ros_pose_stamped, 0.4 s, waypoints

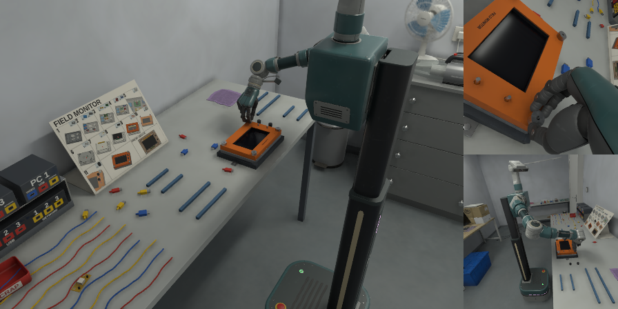R 498 -275 870, 0 0 -100, 4 100 0, 12, tips 15 34 123, 24 61 125, 5 62 124, -10 42 56, -22 41 51. Base. Camera -234 1048 1715, 44 -70 -57, -85 -52 -2
pose: {position: {x: 0.4982, y: -0.2748, z: 0.8698}, orientation: {x: -0.021, y: -1.000, z: 0.002, w: 0.001}}
gripper: {position: 0.0125}
thumb: {thumb_x: 0.0154, thumb_y: 0.0337, thumb_z: 0.1233}
index: {index_x: 0.0236, index_y: 0.0606, index_z: 0.1248}
middle: {middle_x: 0.0054, middle_y: 0.0618, middle_z: 0.1245}
ring: {ring_x: -0.0100, ring_y: 0.0421, ring_z: 0.0561}
little: {little_x: -0.0218, little_y: 0.0415, little_z: 0.0509}
base: {forward: 0.0000, left: 0.0000, turn_left: 0.000}

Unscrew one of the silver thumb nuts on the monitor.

pose: {position: {x: 0.4995, y: -0.2744, z: 0.8700}, orientation: {x: 0.419, y: -0.908, z: 0.001, w: 0.003}}
gripper: {position: 0.0000}
thumb: {thumb_x: 0.0158, thumb_y: 0.0480, thumb_z: 0.1186}
index: {index_x: 0.0221, index_y: 0.0525, index_z: 0.1221}
middle: {middle_x: 0.0062, middle_y: 0.0540, middle_z: 0.1211}
ring: {ring_x: -0.0104, ring_y: 0.0417, ring_z: 0.0566}
little: {little_x: -0.0211, little_y: 0.0408, little_z: 0.0514}
base: {forward: 0.0000, left: -0.0001, turn_left: 0.000}
